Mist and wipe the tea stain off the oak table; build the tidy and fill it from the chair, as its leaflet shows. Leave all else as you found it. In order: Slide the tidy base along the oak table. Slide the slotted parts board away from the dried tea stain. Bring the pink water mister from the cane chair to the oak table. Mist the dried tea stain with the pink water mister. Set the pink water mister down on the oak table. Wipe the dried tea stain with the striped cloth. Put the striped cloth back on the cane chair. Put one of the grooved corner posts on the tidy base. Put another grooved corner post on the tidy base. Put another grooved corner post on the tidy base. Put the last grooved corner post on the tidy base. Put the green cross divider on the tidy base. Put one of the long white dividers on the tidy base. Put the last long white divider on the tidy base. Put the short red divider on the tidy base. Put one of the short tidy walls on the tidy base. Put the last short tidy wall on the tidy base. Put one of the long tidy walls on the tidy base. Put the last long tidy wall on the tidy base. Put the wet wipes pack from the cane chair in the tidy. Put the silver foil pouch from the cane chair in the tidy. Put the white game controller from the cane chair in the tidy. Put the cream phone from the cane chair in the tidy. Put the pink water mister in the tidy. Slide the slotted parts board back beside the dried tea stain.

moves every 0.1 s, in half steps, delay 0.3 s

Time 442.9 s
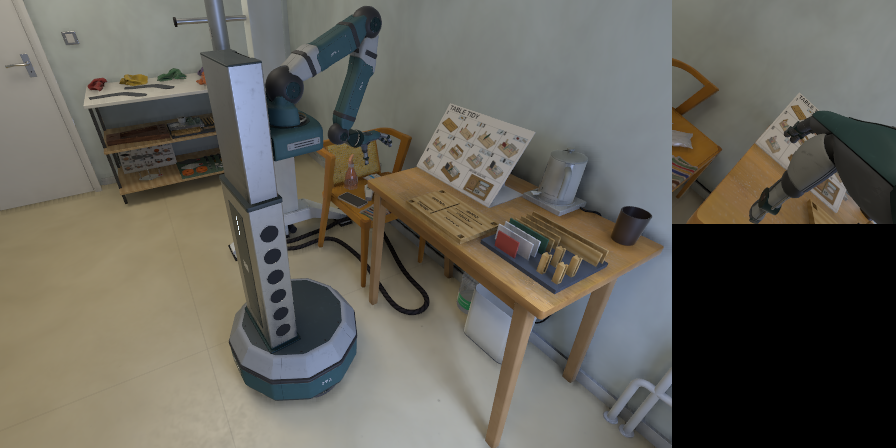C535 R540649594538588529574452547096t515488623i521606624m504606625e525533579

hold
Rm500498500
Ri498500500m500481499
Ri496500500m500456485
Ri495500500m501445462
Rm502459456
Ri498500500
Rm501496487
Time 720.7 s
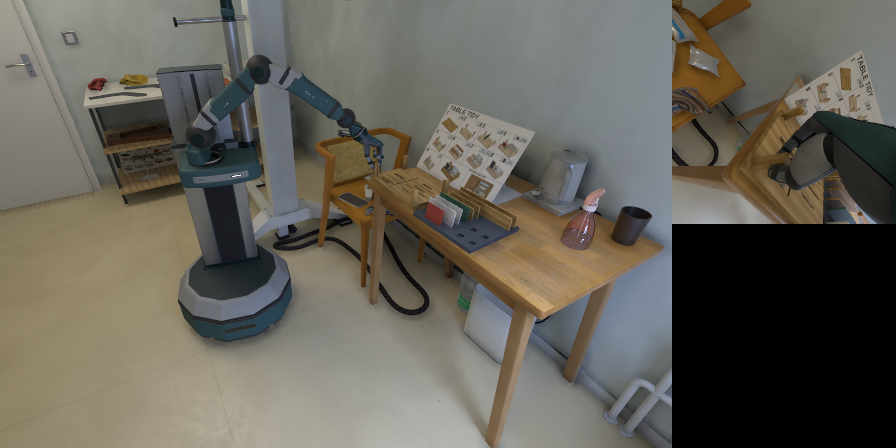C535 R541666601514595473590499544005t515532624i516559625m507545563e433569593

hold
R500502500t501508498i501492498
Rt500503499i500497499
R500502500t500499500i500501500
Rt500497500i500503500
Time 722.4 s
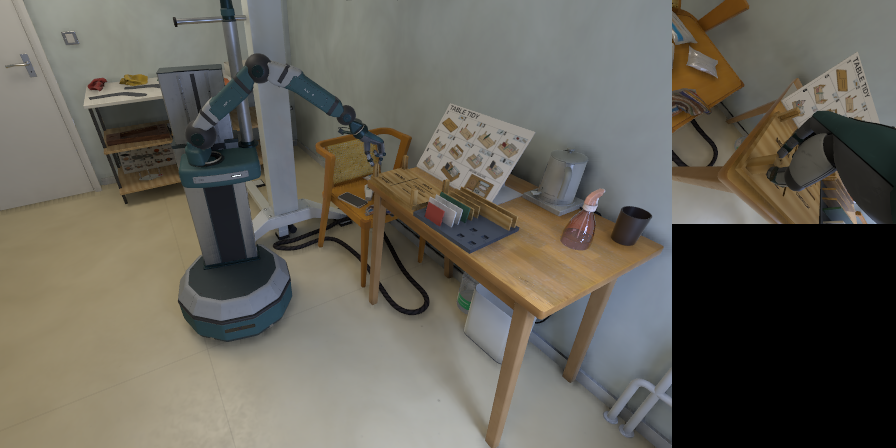C535 R541659601514595473590498544007t515531624i515562626m507544574e430566593

Rt500506498i501494498m500500497
Rt500508498i501492497
Rm500500497 B501500504
Rt500495502i499508502m500500502 B504500512
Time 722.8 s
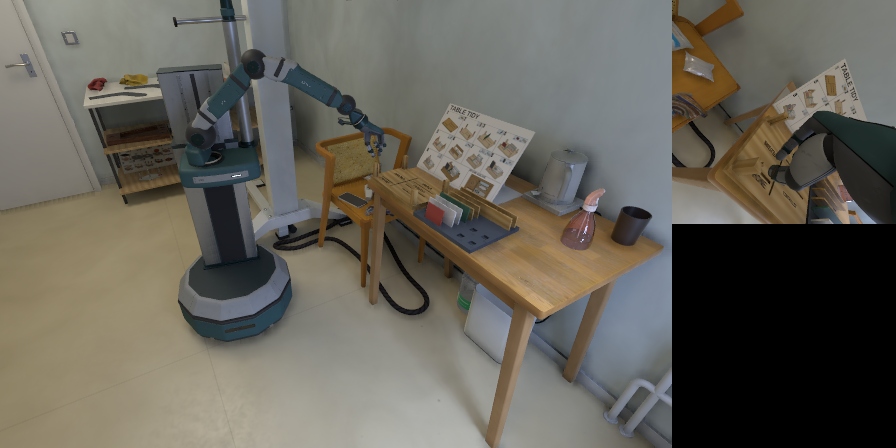C535 R541653601514595474590499544002t515534623i516557625m506544574e429565593

Rm500500502 B508500523
R500498502m500500502 B511500533
Rm500500502 B514501543
B518501553
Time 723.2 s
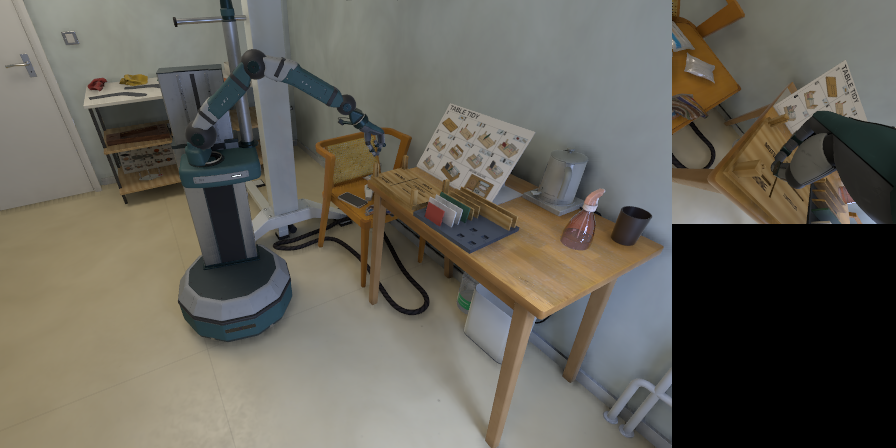C535 R541653604515595474589499546000t515537623i516556624m506544572e430565593

R498500500 B521501561
B523501567
R498500502 B524502574
B526502579
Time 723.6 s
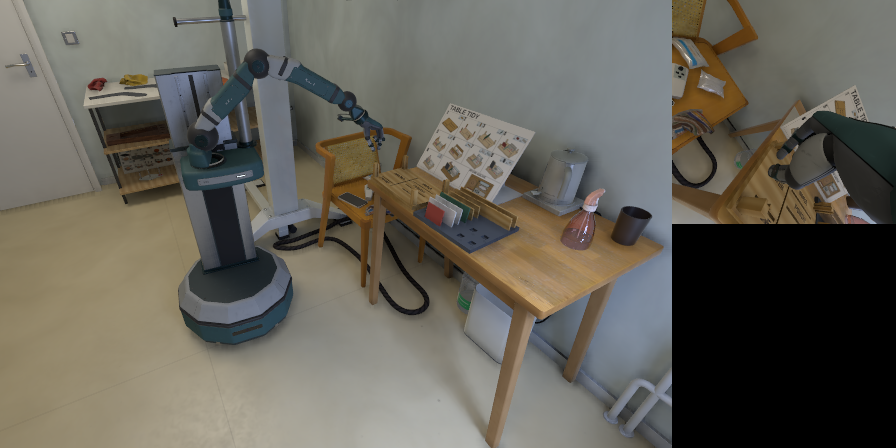C535 R541653622518595476582499557004t515533624i516561625m506544574e433565596

R500500502 B527502580
B528502581
B528502582
B527502581
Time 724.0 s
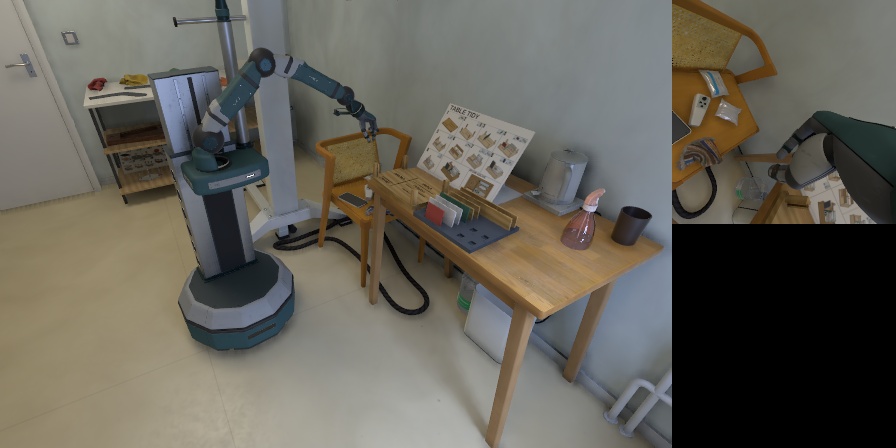C535 R537653646522595480570499572004t515533624i516561625m506544574e435565600

B526502577
B524502573
B522502567
B520501559
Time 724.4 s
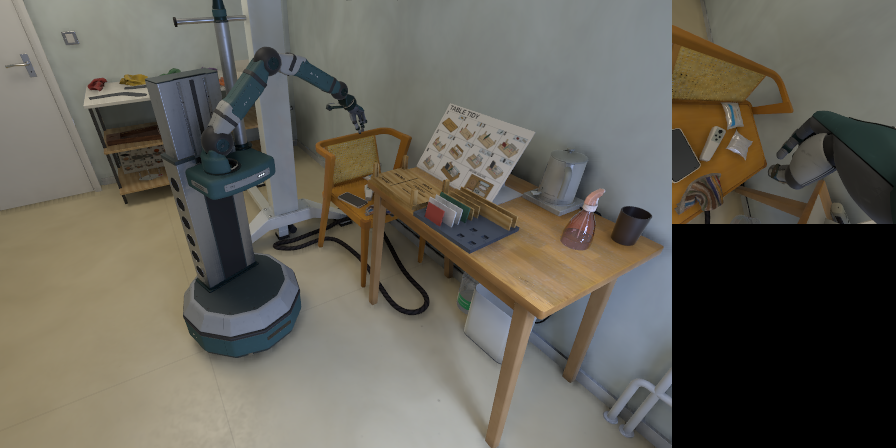C535 R525653678527595487548499588004t515533624i516561625m506544574e439565607

B517501551
R502500498 B514501542
B510501533
B507501521
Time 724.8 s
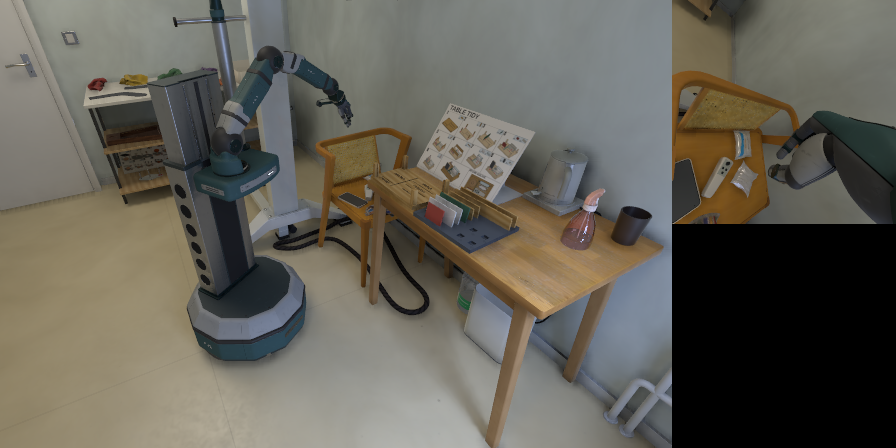C535 R511653698529595492531499595004t515533624i516561625m506544574e440565612

R500498498 B503501511
R500498498
hold
R500500500
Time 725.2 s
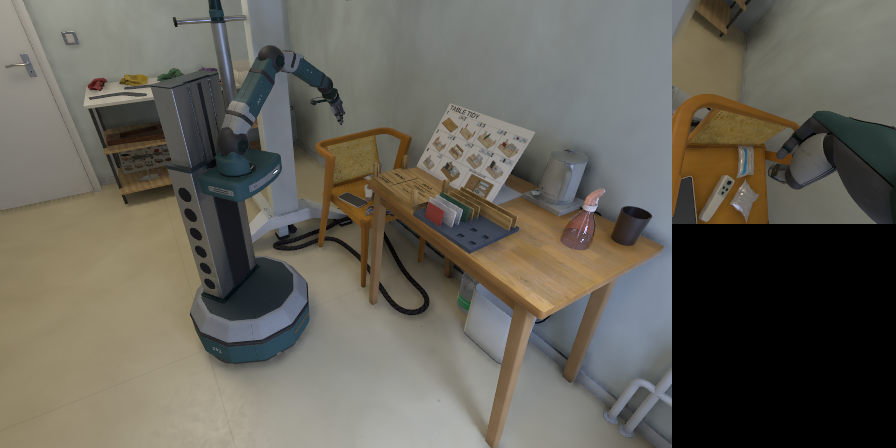C535 R505653706529595494523499597004t515533624i516561625m506544574e440565614

hold
hold
R538500474500506498500
R575500447500510496500
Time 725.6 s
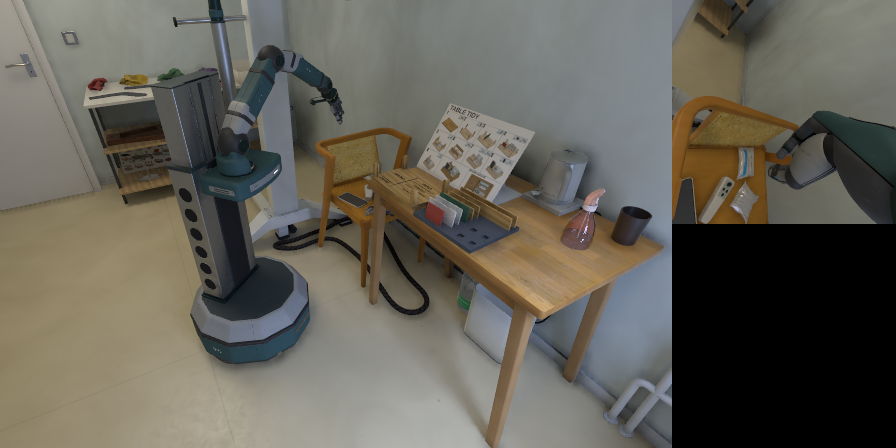C535 R504653706530595494523499597004t515533624i516561625m506544574e440565614

R593502433500512494500
R593502433500512494500
R593502431498512494500
R593502429498512494500
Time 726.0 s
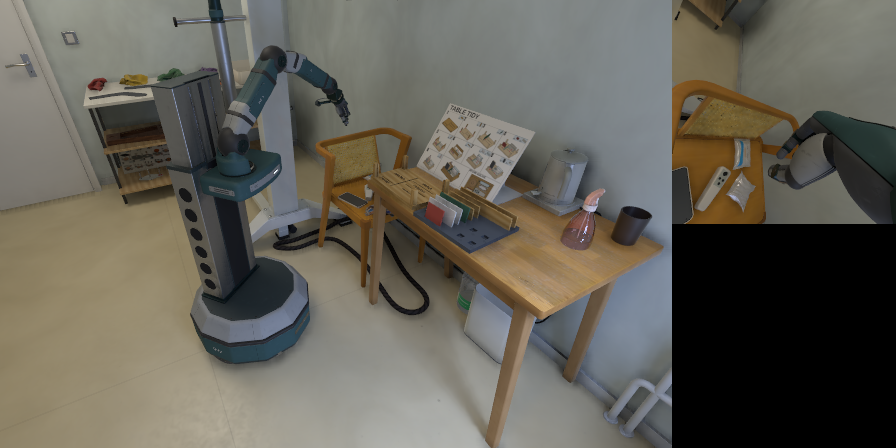C535 R516653698532595492529498596004t515533624i516561625m506544574e444565611

R591502425498512494500
R589500423498514494500
R587500421498514494500
R583502417498512492500
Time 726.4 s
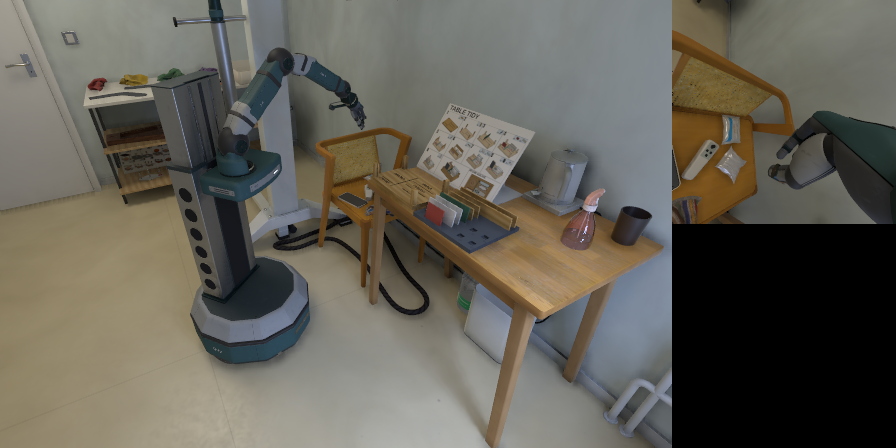C535 R533654685534593489536498593004t515533624i516561625m506544574e449566608

R581502415498512492500
R577500413498512494500
R575500409498512494500
R571502407496512494500
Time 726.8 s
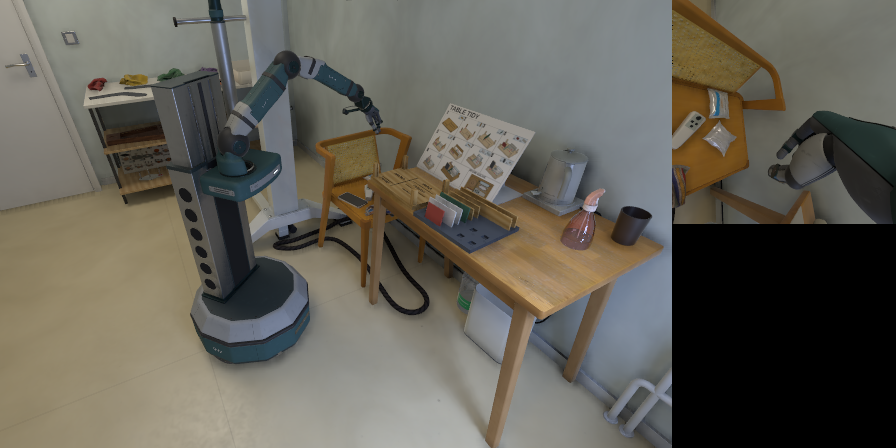C535 R550654669537592484544497590004t515533624i516561625m506544574e456568603

R569502405496512494500
R565502403496512494500
R561502401498514494500
R559500399496514494500
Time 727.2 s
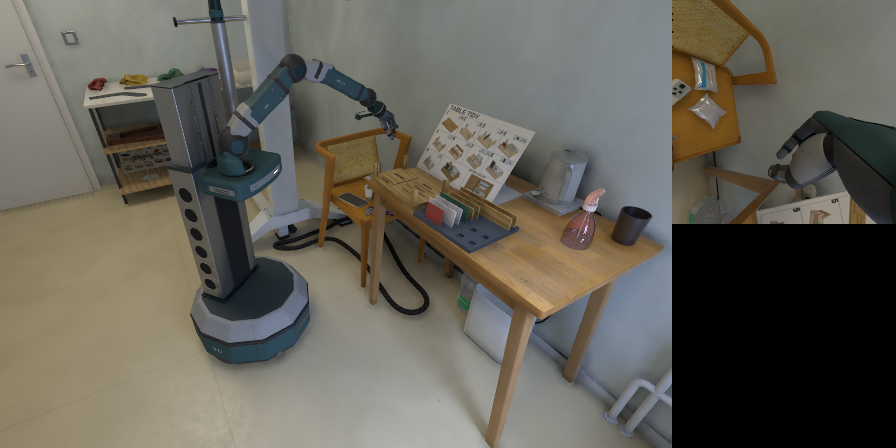C535 R566654651539590479552497585004t515533624i516561625m506544574e462570597

R555500397496512496500
R551502395496512496500
R549502393496512494500
R545500393496512494500
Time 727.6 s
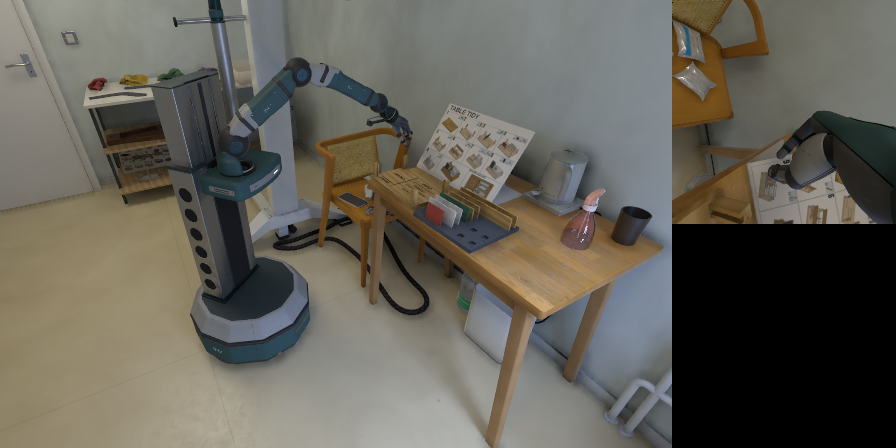C535 R578654631540588473560497580004t515533624i516561625m506544574e467572590

R541502392494512496500
R539502390494512496500
R537502390496512496500
R531500390496512496500
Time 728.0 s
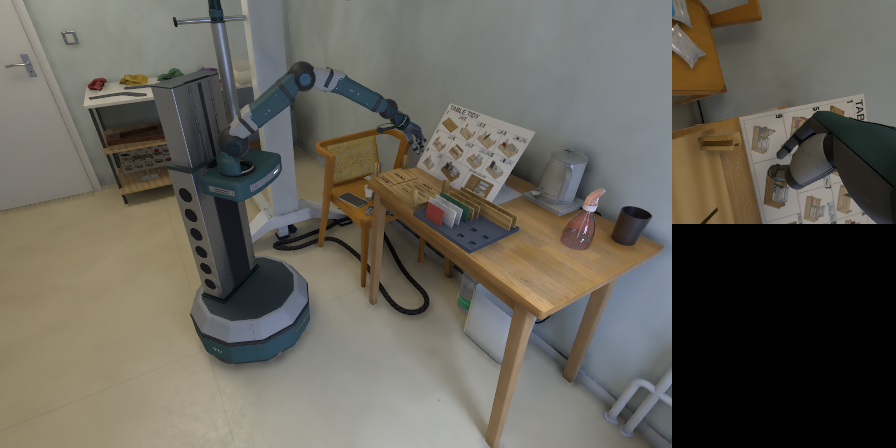C535 R588655609540586467567498575004t515533624i516561625m506544574e471574583

R527502388494512496500
R525502386494512496500
R521502386494512496500
R515500386494512496500
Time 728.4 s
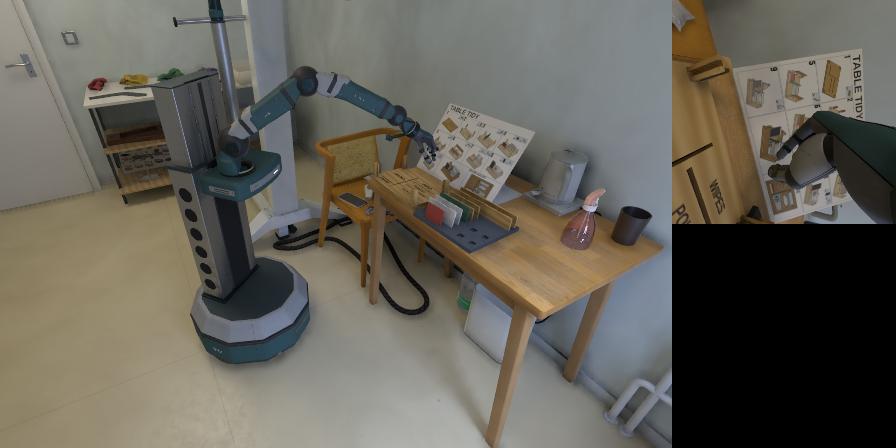C535 R596655583539583460574499568004t515533624i516561625m506544574e475576573

R511502384494512496500
R511502384494512496500
R509502384494512496500
R509500384494512498500
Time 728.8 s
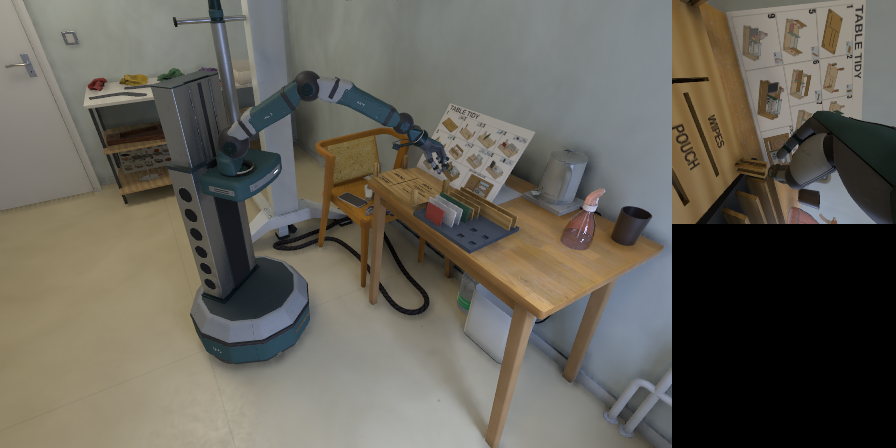C535 R599655563537581454579499562004t515533624i516561625m506544574e477578567

R507502384494512498500
R507502392496512498500
R505500428496508498500
hold
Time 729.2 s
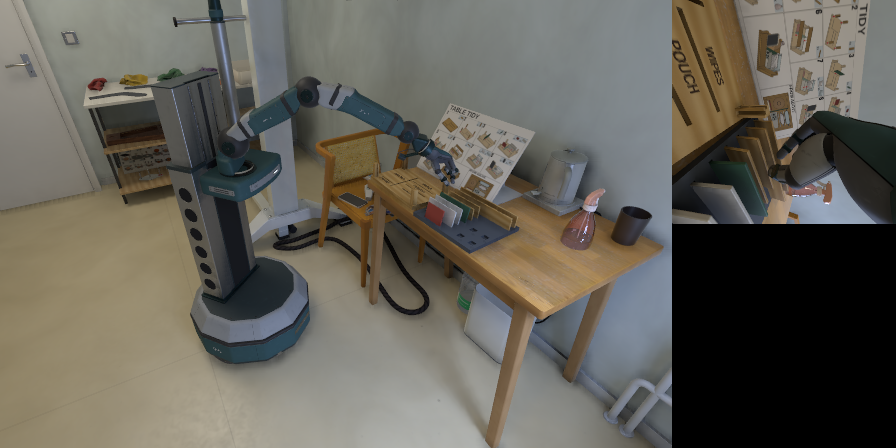C535 R601656539534578448584500555004t515533624i516561625m506544574e478581558

hold
hold
R498500498
hold
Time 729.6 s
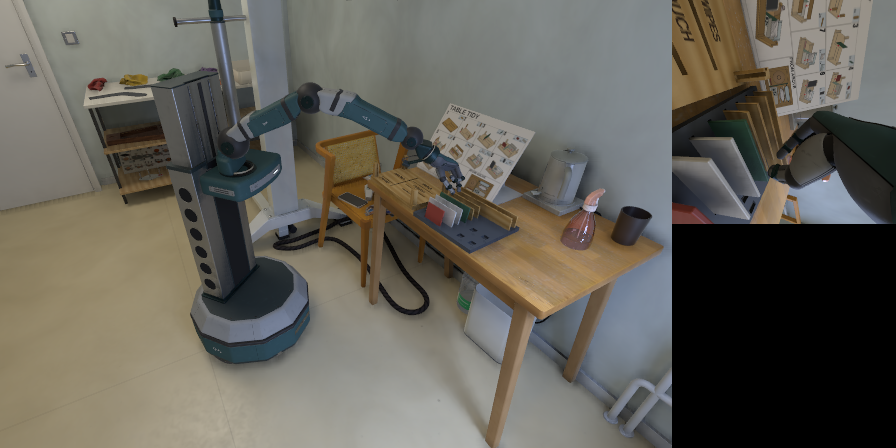C535 R602656527533577445586500551004t515533624i516561625m506544574e479584553

R502510502
R504530506500498500500
R506542506
R504536504
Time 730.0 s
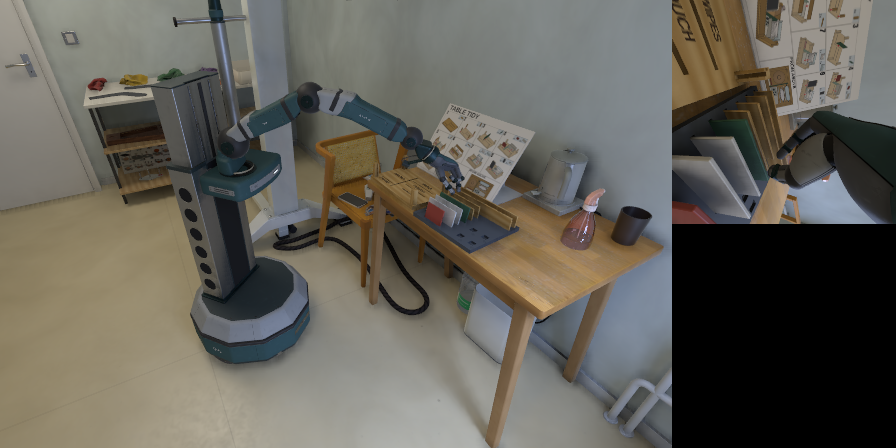C535 R602656527533576445586500551004t515533624i516561625m506544574e479584553

R500526502
R498524502
R500518500
hold
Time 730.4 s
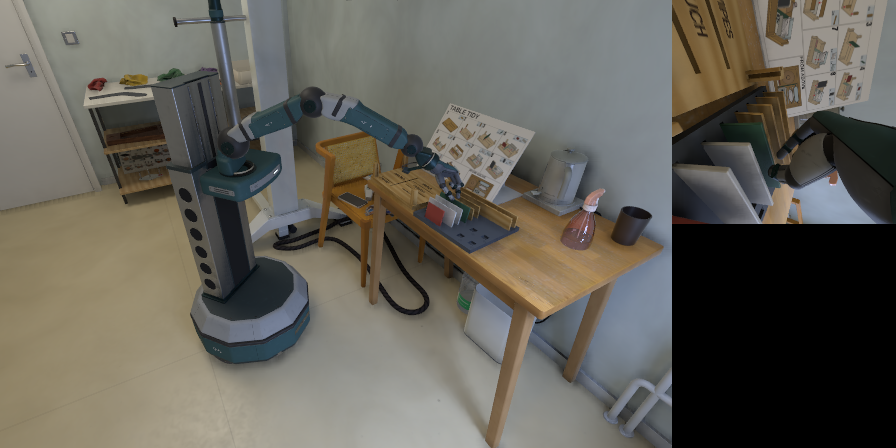C535 R603663528533576445586500552004t515533624i516561625m506544574e481587553

R500502500
hold
hold
hold
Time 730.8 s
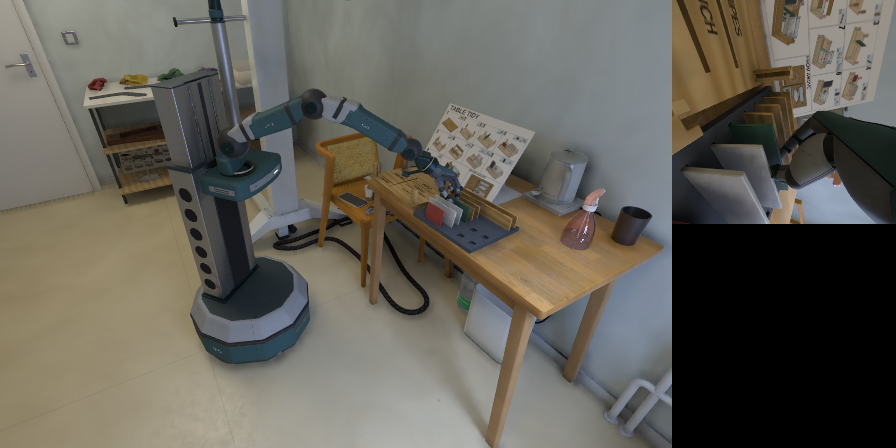C535 R603666528533576445586500552004t515533624i516561625m506544574e482589553

hold
R500500498
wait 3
Rt500505500i500497500
hold
Rt500505500i500497500
Rt499504500i500497500
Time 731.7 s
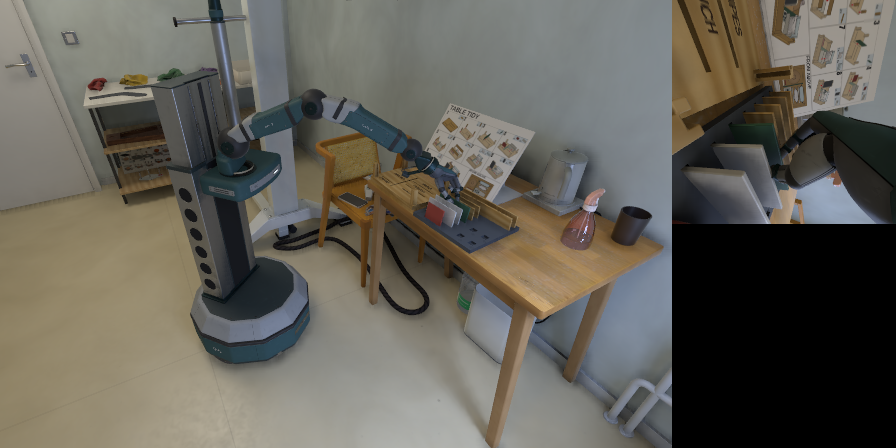C535 R603666528533576445586500552004t515533624i516561625m506544574e482589553

Rt499504500i500497500
Rt500499500i501496501
Rt500501500i500499500
Rt501506498i501496498m500500499
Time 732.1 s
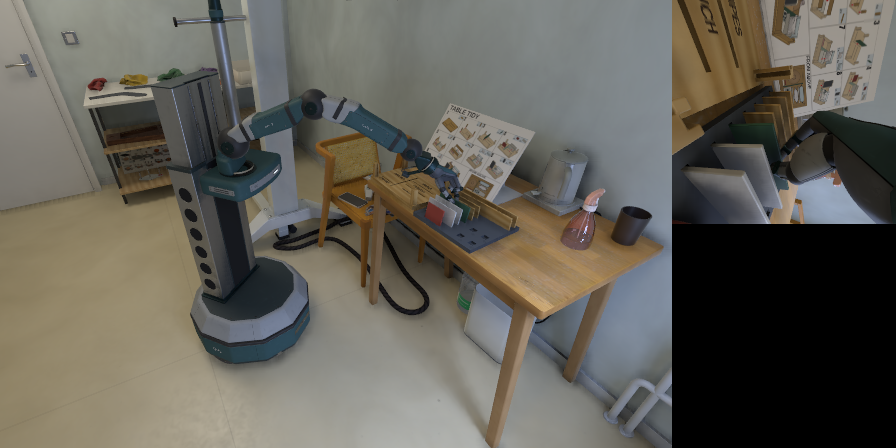C535 R603666528533576445586500552000t515538624i516557625m506544574e482589553

Rt501511496i501493496m500500497
Rt501512496i501491496
Rt501510497m500500497
Rm500500497
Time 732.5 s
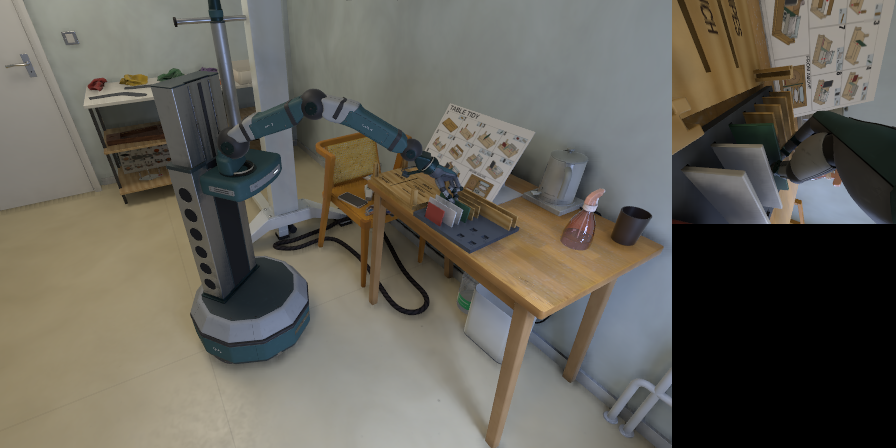C535 R603666528533576445586500552000t515539625i516556626m506544574e482589553

Rm500500497
Rm500500497
hold
R500492500m500500497
R500480500
R500458500
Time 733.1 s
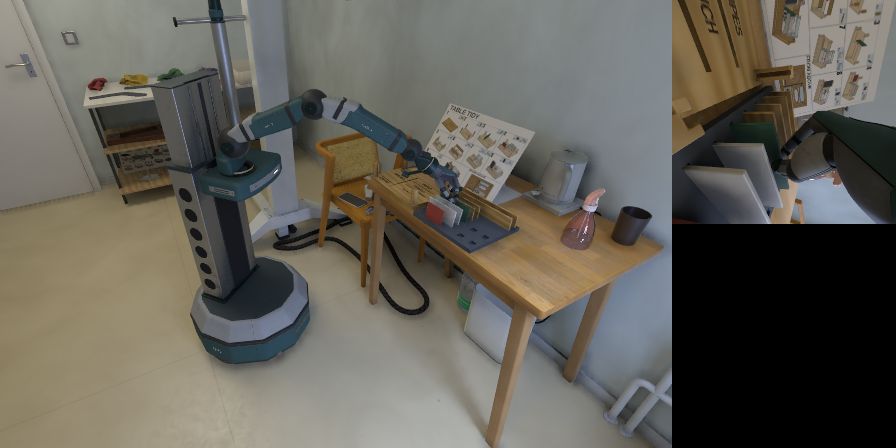C535 R603666528533576445586500552000t515541624i516556625m506544568e482589553

R500428500m500500497
R500408500
R500398500
R500420500500500500500
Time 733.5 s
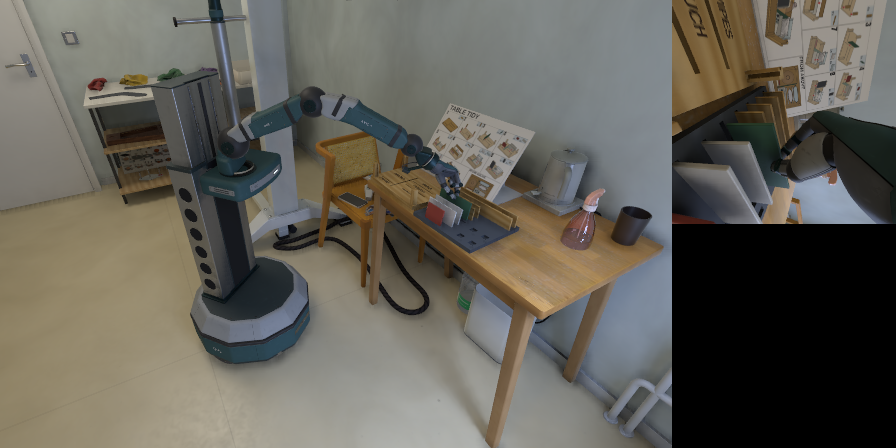C535 R603660528533576445586500552000t515541624i516556625m507544566e481587553

R500460500
hold
hold
hold
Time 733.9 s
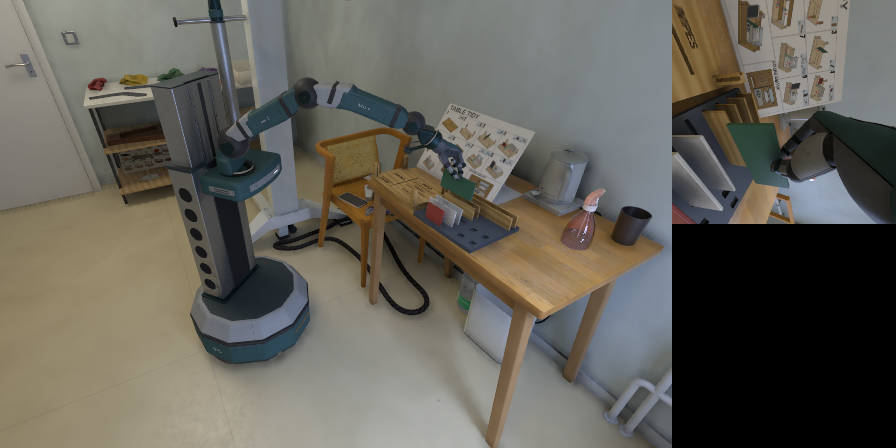C535 R603642528533576445586500552000t515541624i516556625m507544563e477580553

R474500504502502494500
R448500509506506490500
R428496513508508488500
R428500513508506488500
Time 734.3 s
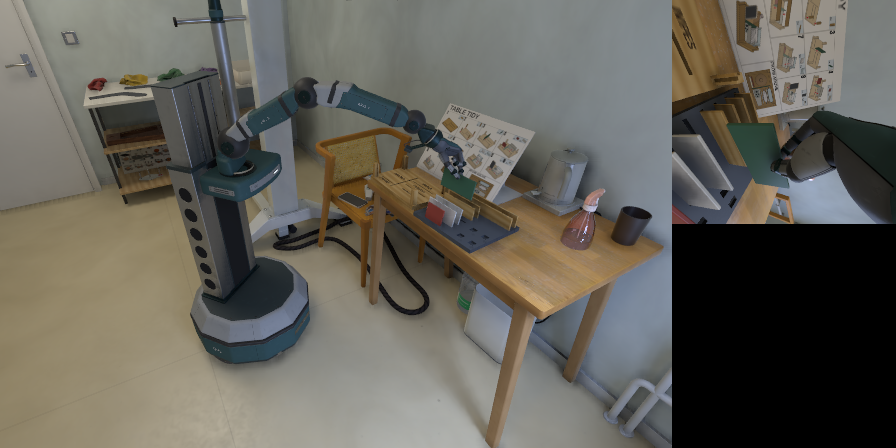C535 R603642528533576445586500552000t515541624i516556625m507544563e477580553

R452502509
R482500502502502498500
hold
hold
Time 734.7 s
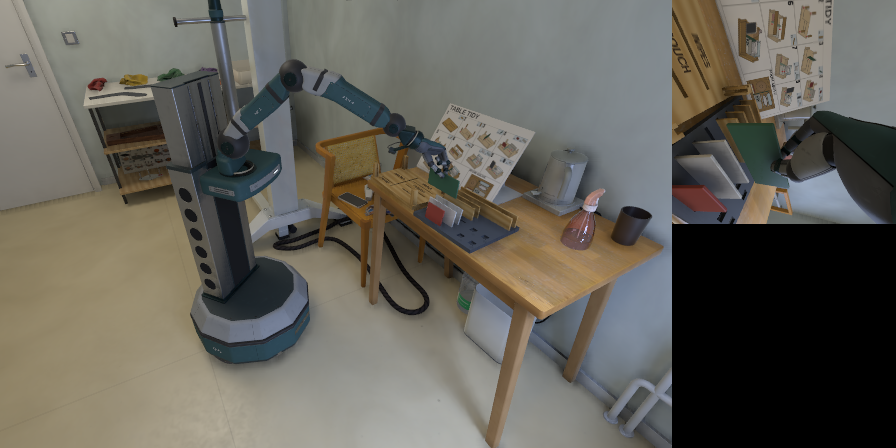C535 R588642531538576447587489547000t515541624i516556625m507544563e466566555

hold
hold
B502500497
B506500490
B512500479
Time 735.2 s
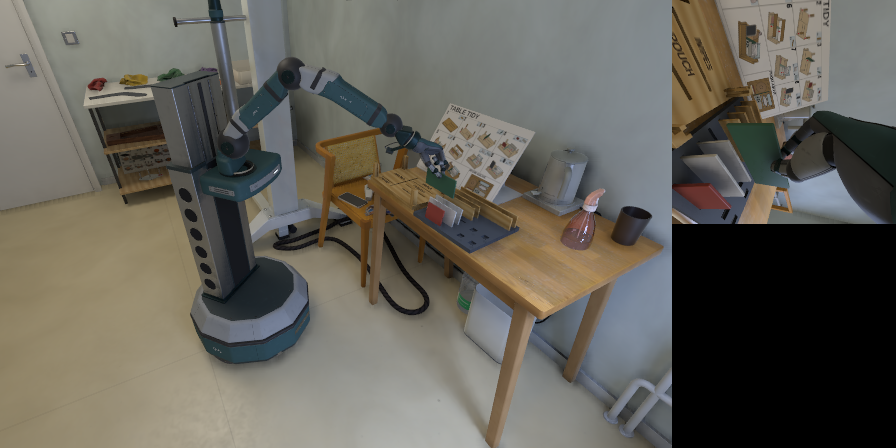C535 R588642531538576447588489547000t515541624i516556625m507544563e466566555

R500500496 B519499465
B526499450
R500502496 B531498439
R500502498 B536497428
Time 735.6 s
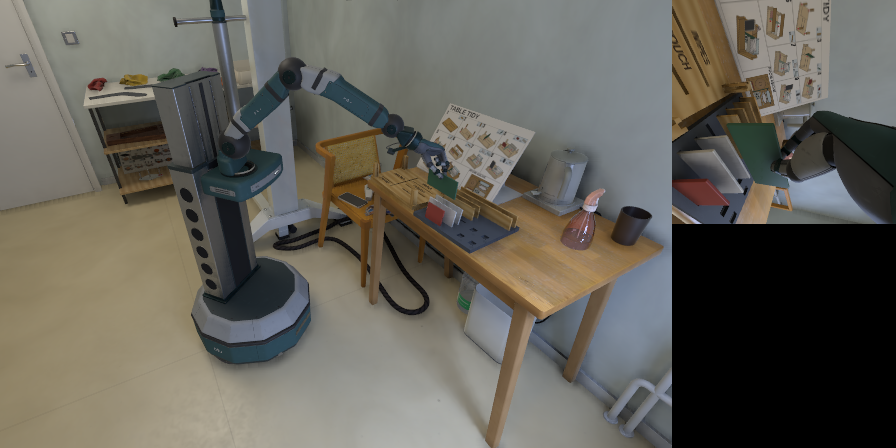C535 R589642527537576446588489546000t515541624i516556625m507544563e467566553

B540496420
R500500496 B544495416
B547495413
B550494411
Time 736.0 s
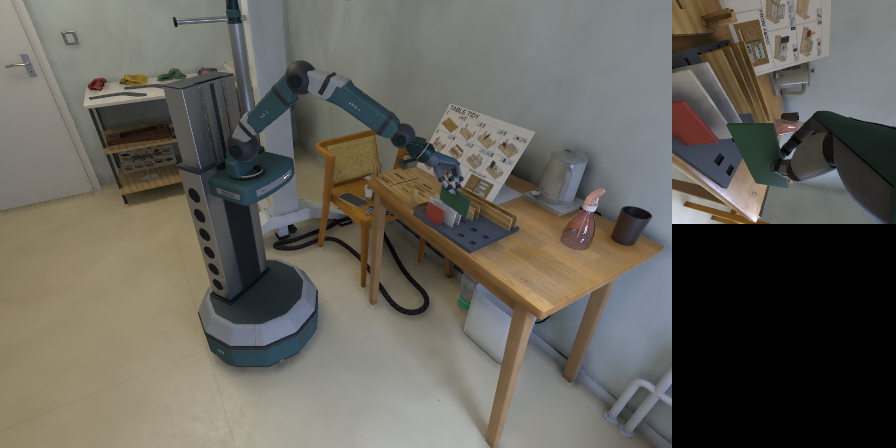C535 R592642489528576441595490531000t515541624i516556625m507544563e477565532

B551494410
B551494412
B549494416
B547494420
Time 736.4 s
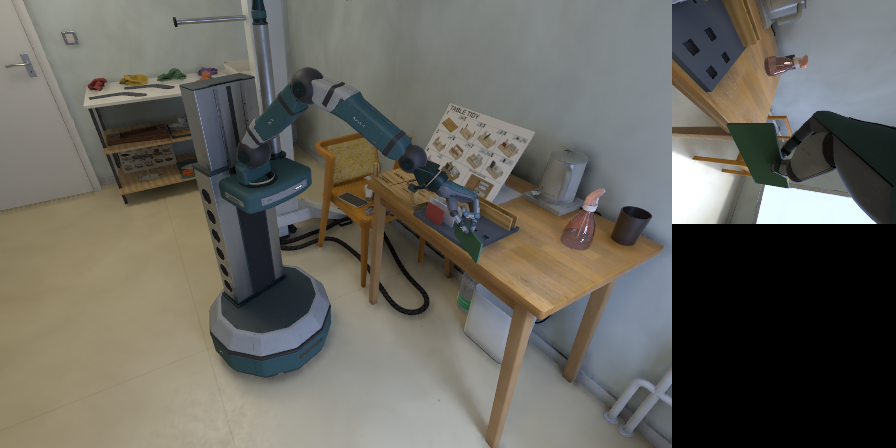C535 R584642433512576436599490507000t515541624i516556625m507544563e482565502

B545495427
B542495435
R500498502 B537496442
B532496450
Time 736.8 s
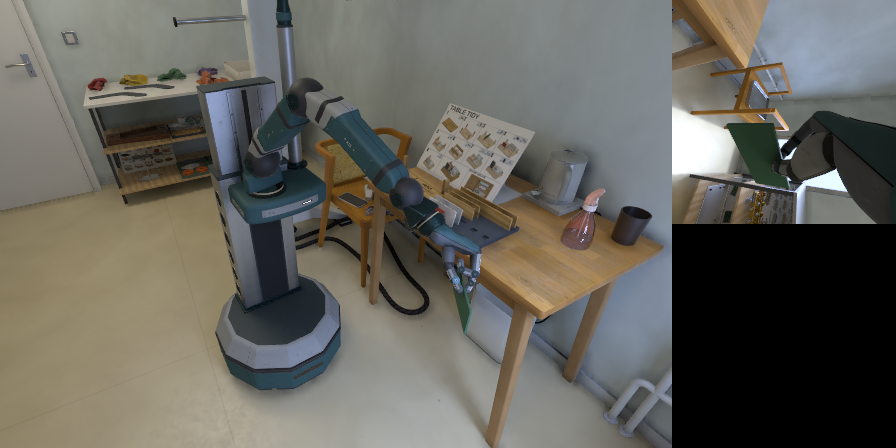C535 R565643387498576435598490485000t515541624i516556625m507544563e482565480

R500498504 B526497461
B520497471
B514498481
R500498502 B507498490
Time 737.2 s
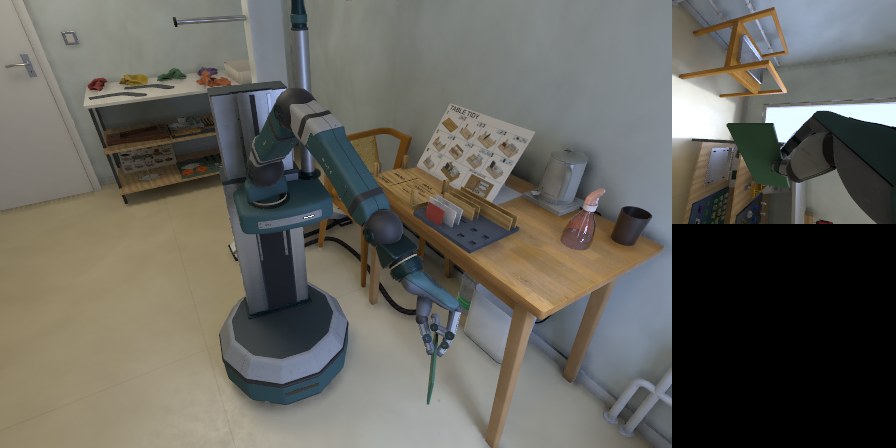C535 R540642348485576437593490466000t515541624i516556625m507544563e476565454

R502498502 B504498499
B507498507
B515498518
R500504496 B523499532
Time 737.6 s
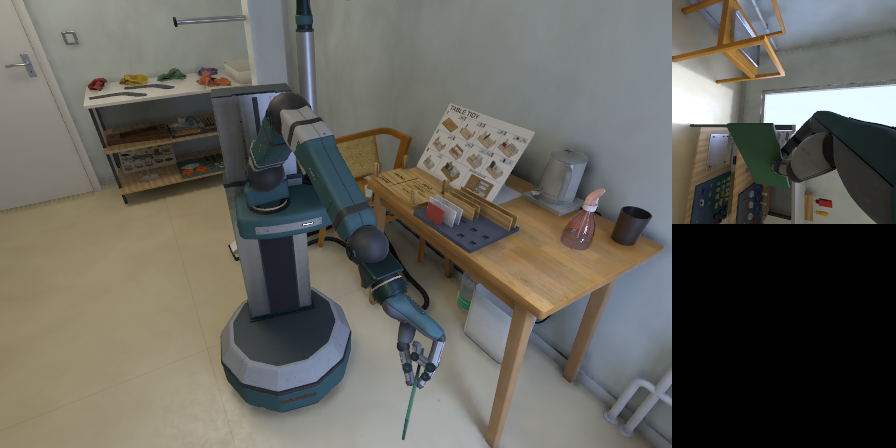C535 R534643339483576437592490462000t515541624i516556625m507544563e475565449

R504502500 B531499546
B538500559
R502500500 B544502570
B550503578
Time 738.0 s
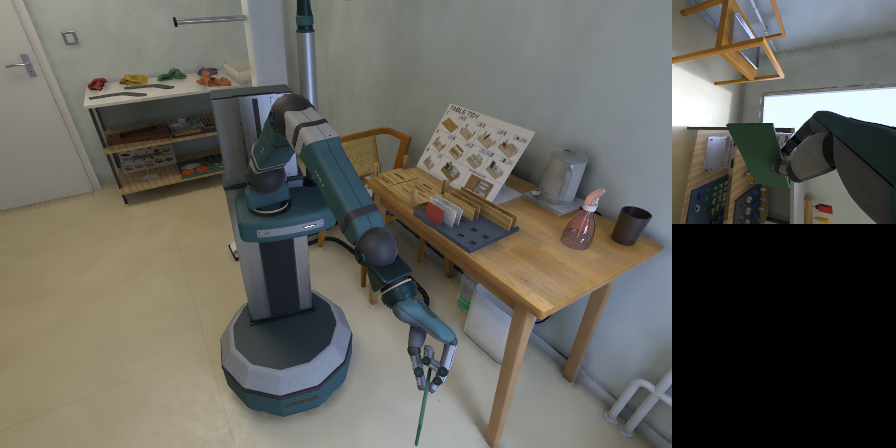C535 R540642336485576437593489464000t515541624i516556625m507544563e479565445

R502500502 B555504581
B560505585
B563506590
R502500502 B566507592
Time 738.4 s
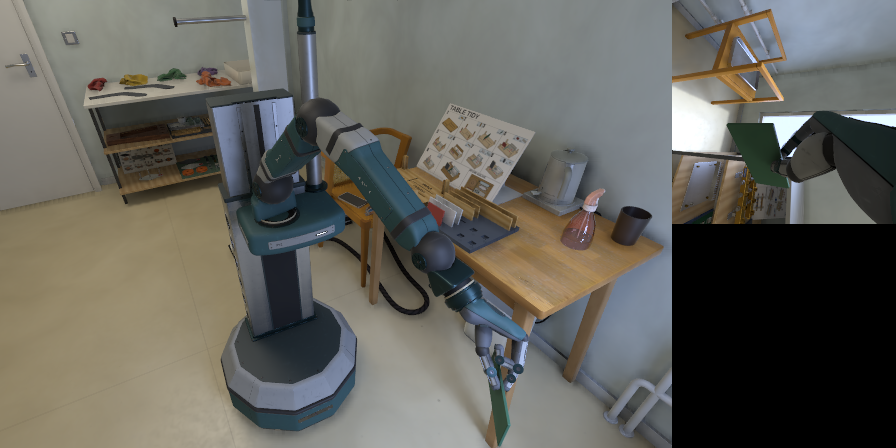C535 R573642337495576435597489480000t515541624i516556625m507544563e495565435

B567507591
B568507590
B568507588
B567507585
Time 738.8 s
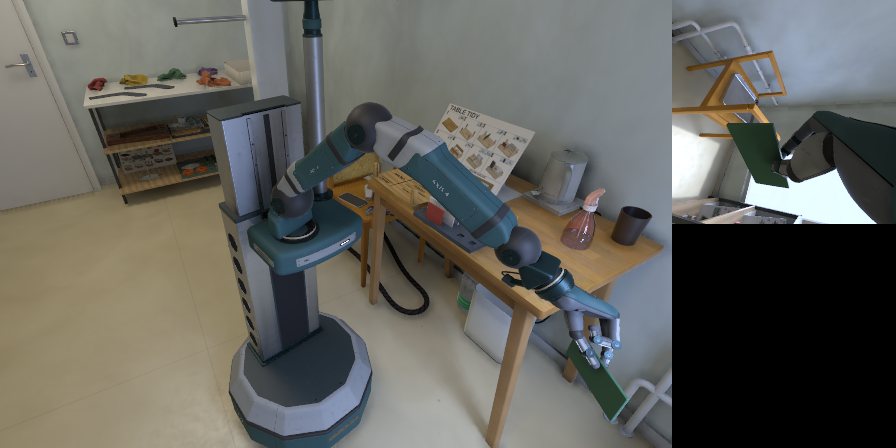C535 R626642352512576436599489506000t515541624i516556625m507544563e529565424

B564507581
B561506576
B556506568
R500498498 B552505561
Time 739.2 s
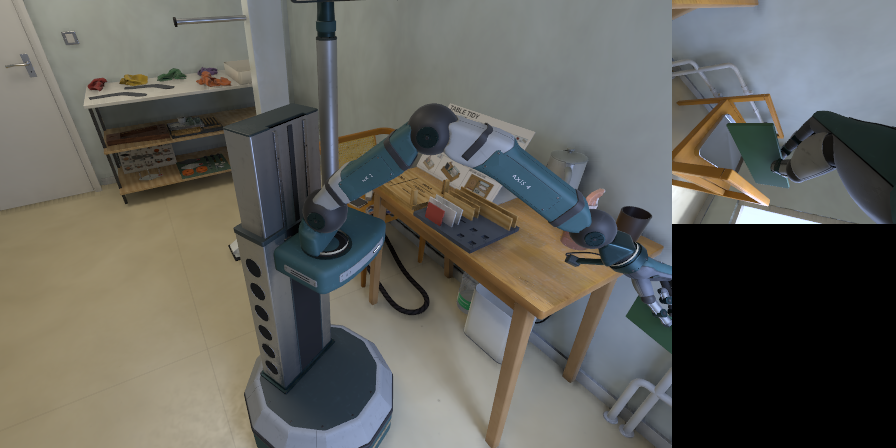C535 R672642377528576441595489531000t515541624i516556625m507544563e559565423

B546504553
B539504544
R498500500 B532503537
B525503527
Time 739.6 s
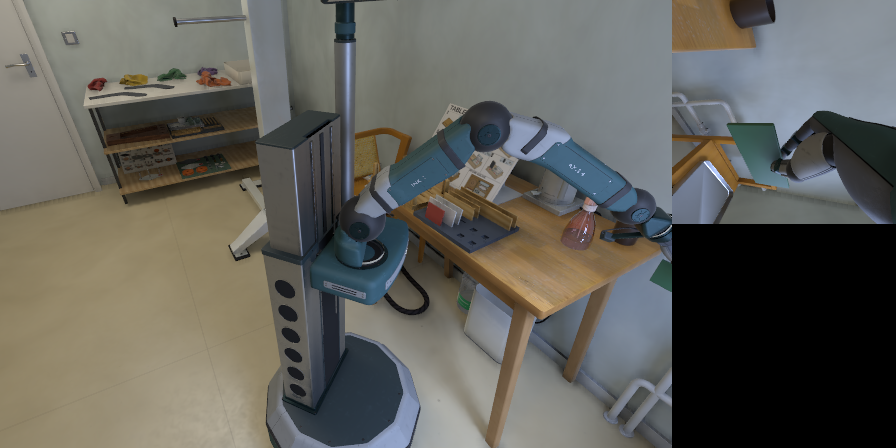C535 R701642403538576447587489548000t515541624i516556625m507544563e578565426

R498500498 B517502517
R498498496 B509502508
hold
hold
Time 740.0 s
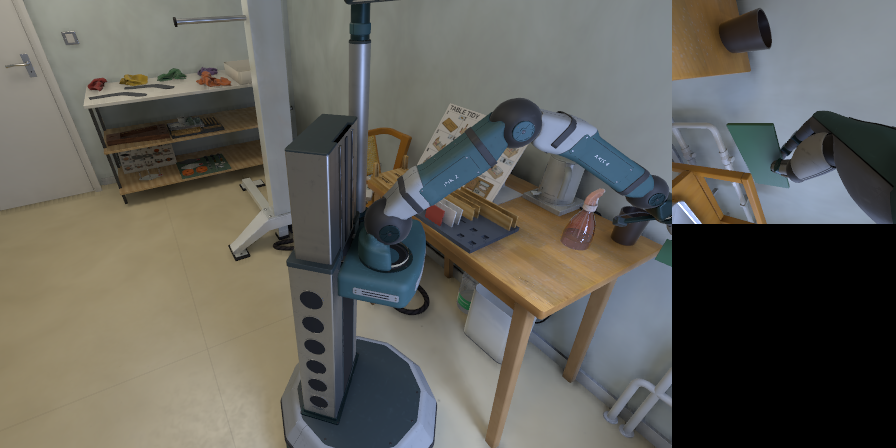C535 R719643423544576453580490559000t515541624i516556625m507544563e594565431

hold
hold
hold
R500500500
